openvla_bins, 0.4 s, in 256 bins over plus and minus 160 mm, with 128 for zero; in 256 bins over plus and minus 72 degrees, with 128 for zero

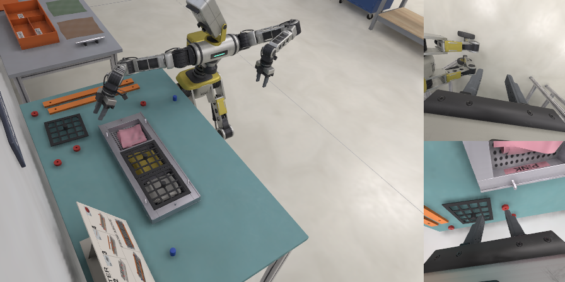R -556 -130 1601, -51 78 36, 60 62 -51, 46. L 287 -343 1903, -9 68 73, 55 65 -53, 50. Base. Camera 1267, 9 -68 -73

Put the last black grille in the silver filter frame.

73 122 141 127 131 132 106 128 128 128 128 128 128 116 128 128 128
